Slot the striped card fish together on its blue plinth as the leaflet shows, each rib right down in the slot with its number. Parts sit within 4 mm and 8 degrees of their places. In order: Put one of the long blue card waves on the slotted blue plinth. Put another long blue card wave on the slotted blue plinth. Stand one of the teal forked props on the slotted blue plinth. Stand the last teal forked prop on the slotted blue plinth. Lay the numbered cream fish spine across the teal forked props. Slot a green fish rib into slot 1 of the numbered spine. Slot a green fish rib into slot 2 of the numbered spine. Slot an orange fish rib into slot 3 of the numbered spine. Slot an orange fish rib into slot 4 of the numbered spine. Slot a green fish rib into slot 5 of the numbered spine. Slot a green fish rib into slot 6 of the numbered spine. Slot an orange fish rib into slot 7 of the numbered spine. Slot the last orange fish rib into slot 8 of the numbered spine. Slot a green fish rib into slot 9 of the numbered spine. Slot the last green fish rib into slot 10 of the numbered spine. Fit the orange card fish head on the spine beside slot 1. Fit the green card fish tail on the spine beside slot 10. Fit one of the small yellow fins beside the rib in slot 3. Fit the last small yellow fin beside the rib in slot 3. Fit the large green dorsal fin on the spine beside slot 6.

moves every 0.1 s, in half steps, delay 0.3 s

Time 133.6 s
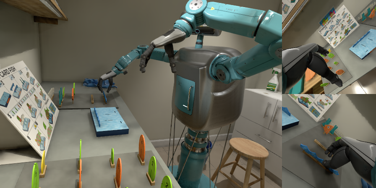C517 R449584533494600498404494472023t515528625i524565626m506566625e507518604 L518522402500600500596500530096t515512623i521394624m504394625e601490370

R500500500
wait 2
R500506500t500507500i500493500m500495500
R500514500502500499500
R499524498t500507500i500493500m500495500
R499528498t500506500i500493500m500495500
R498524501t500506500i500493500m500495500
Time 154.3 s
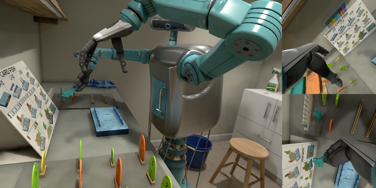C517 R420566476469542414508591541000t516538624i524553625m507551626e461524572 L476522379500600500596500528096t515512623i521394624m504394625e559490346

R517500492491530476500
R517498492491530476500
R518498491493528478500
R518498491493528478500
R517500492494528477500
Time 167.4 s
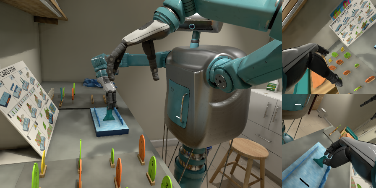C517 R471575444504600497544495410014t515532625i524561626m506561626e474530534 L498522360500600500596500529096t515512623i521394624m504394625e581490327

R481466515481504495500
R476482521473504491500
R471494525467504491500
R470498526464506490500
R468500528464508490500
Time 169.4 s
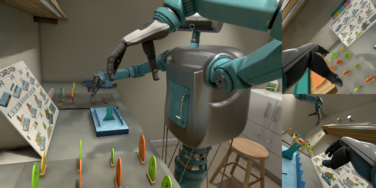C517 R444566464484561423489421440022t515528625i524565626m506565626e502551566 L498522360500600500596500529096t515512623i521394624m504394625e581490327

R473500521498536491500
R474498518500536490500
R474498518504536489500
R472496517508534488500
R471496518510534487500
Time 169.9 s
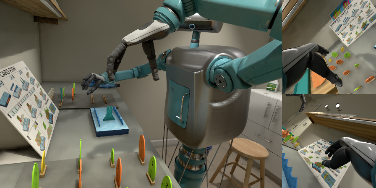C517 R436566470464561429464421450022t515528625i524565626m506565626e507551570 L498522360500600500596500529096t515512623i521394624m504394625e581490327

R471494518510534484500
R471496518512532483500
R469496519515530483500
R471496518518526481500
R471496518518524478500
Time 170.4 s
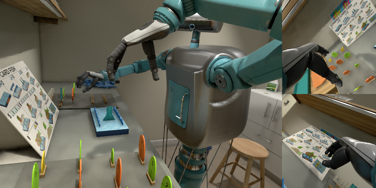C517 R428565475454572448440431458022t515528625i524565626m506565626e503540571 L498522360500600500596500529096t515512623i521394624m504394625e581490327

R470496516520524477500
R470496516520524474500
R468496518520520474500
R468496518520516474500
R468496515520512471500
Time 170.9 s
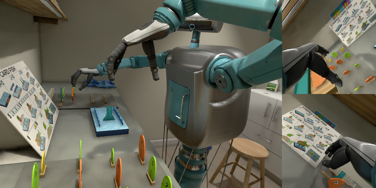C517 R420565481461587471420452465022t515528625i524565626m506565626e496534567 L498522360500600500596500529096t515512623i521394624m504394625e581490327

R468496515519512469500
R468496515519510469500
R471496515517510474500
R477498510515506480500
R487498506510504487500
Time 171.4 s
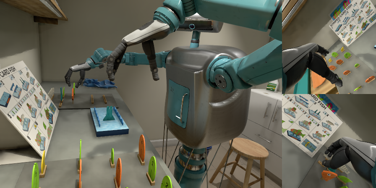C517 R413564486483598491407481469022t515528625i524565626m506565626e486529558 L498522360500600500596500529096t515512623i521394624m504394625e581490327

R494498502
hold
hold
B502496500
B509486500
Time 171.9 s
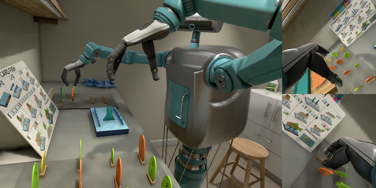C517 R410564488494600499404494471022t515528625i524565626m506565626e482527552 L498522360500600500596500529096t515512623i521394624m504394625e581490327

B518473500
B525463500
B528459500
B526462500
B519472500
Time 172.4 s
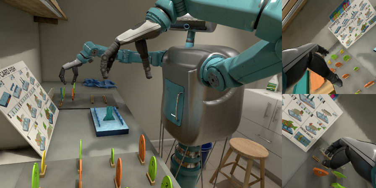C517 R401564496494600499404493471022t515528625i524565626m506565626e473527560 L489522368500600501596500529096t515512623i521394624m504394625e572490335

R502498499 B509486500
hold
hold
hold
hold
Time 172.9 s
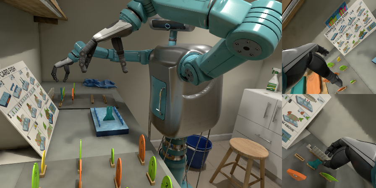C517 R389564506494600498404494471022t515528625i524565626m506565626e461527570 L477522378500600500596500529096t515512623i521394624m504394625e560490345

hold
hold
R500506500
R500516503
R500528503
R500534500
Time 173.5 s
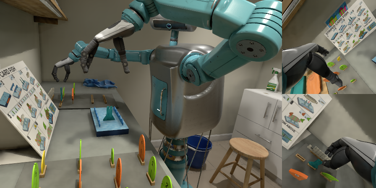C517 R389564505494600499404493471022t515528625i524565626m506565626e462527570 L477522377500600500596500529096t515512623i521394624m504394625e561490345

R500530500
R499522498
hold
R500504500
hold
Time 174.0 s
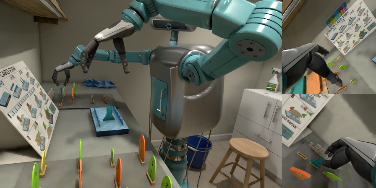C517 R389571506494600499404493471022t515528625i524565626m506565626e462530570 L477522377500600500596500529096t515512623i521394624m504394625e560490345

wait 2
R499504498499502498500t500507500i500493500m500494500
R497512500
R497520500t500506499i500492499m500494499
R497524500t500506499i500492499m500494499
R497520500t500504500m500494500
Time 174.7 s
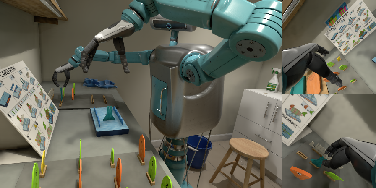C517 R389572506494600498404494472019t515530625i524564626m506564626e462530570 L477522377500600500596500529096t515512623i521394624m504394625e560490345

R497514500i499495500m500495500
Rm500495500
R500504500t500502499i499499499m500499499
Rt500504498
Rt500506498i500498499m500499499
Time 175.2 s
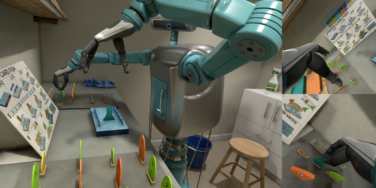C517 R388577506494600498404494472001t515537625i524553626m506554626e462532569 L477522377500600500596500529096t515512623i521394624m504394625e560490345

Ri500497500
hold
Rt500504499i499496499m500497499
R500500500
hold
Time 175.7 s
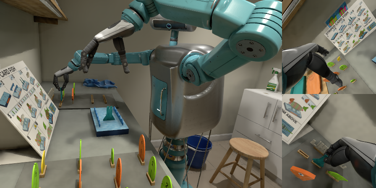C517 R388577506494600498404494472000t515539624i524553626m506554625e462533569 L477522377500600500596500529096t515512623i521394624m504394625e560490345

hold
R500498500
R501496502
R503490500
R503482500
R502468499500498500500
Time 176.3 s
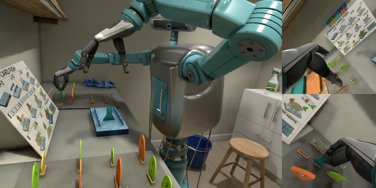C517 R388577506494600498404494472000t515538624i524552626m507553625e462532569 L477522377500600500596500529096t515512623i521394624m504394625e560490345

R502458496500496500500
R504452486500490500500
R509452475500482500500t501505499i499498499m500499500
R511456463499472498500
R515460455500464497500e489482483
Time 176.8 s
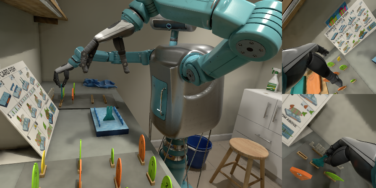C517 R389570505494600498405494470000t515538624i524552626m507553625e462530569 L477522377500600500596500529096t515512623i521394624m504394625e560490345

R516464449500462500500e487480480
R517464448500462500500
R523470451500462500500
R528474452500460500500
R539482456500460500500
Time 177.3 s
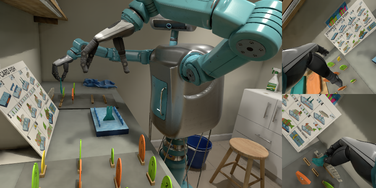C517 R392559494495600496417494445000t515538624i524553626m507553626e459525565 L477522377500600500596500529096t515512623i521394624m504394625e560490345

R550490460499462498500
R560496463499462498500
R563498463500460500500
R563500463500460500500
R563502463499462498500
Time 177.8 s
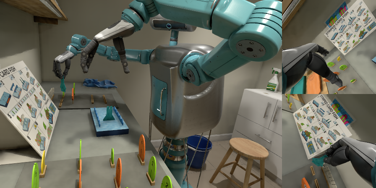C517 R402554482497600495441494419000t515538624i524553626m507553626e457525562 L477522377500600500596500529096t515512623i521394624m504394625e560490345

R563500463499462498500
R565500463499462498500
R572506466500460500500e496504488
R582512468500460500500e498504494
R594518474499462498500
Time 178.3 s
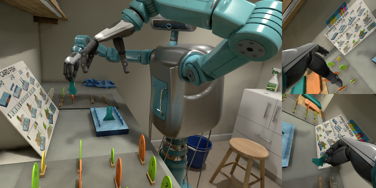C517 R419554473499600494473494404000t515538624i524553626m507553626e456527559 L477522377500600500596500529096t515512623i521394624m504394625e560490345

R603524475499462498500
R605526478500462500500m499497499
R605526478502462499500
R599528480500464497500
R588530482499468498500
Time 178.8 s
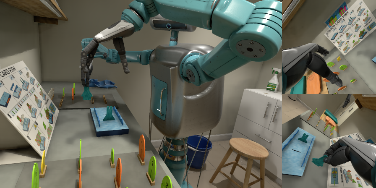C517 R443558465500600493508493401000t515538624i524553626m507553626e456530558 L477522377500600500596500529096t515512623i521394624m504394625e560490345

R560534488500478500500
R535536493502488499500e499514493
R513530497e502510499
R503520498e502508503
R500510500
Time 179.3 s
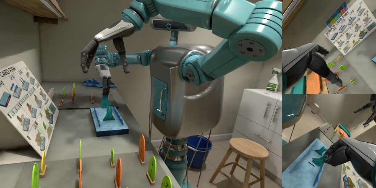C517 R464566460502600494534494406000t515538624i524553626m506553626e455536554 L477522377500600500596500529096t515512623i521394624m504394625e560490345

hold
hold
hold
hold
R498502501497500502500
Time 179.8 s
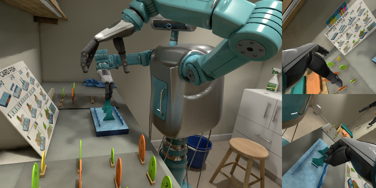C517 R465570460503600495535494406000t515538624i524553626m506553626e456537554 L477522377500600500596500529096t515512623i521394624m504394625e560490345

R497504502495500504500
R498506504497500505500
R498508504495500507500
R500514503
R500516503
R500512500
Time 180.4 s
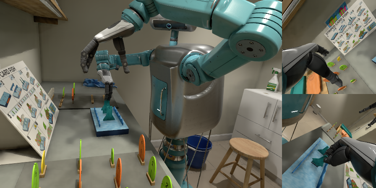C517 R465571461499600492535492407000t515538624i524553626m506553626e457538556 L477522377500600500596500529096t515512623i521394624m504394625e560490345

R500508500
hold
hold
hold
R500506500503500500500
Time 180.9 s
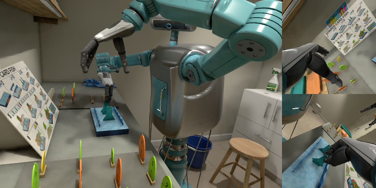C517 R465574461499600491535492407000t515538624i524553626m506553626e457539557 L477522377500600500596500529096t515512623i521394624m504394625e560490345

R500512497506498501500
R500512497
R500508497
R500504500
hold
hold
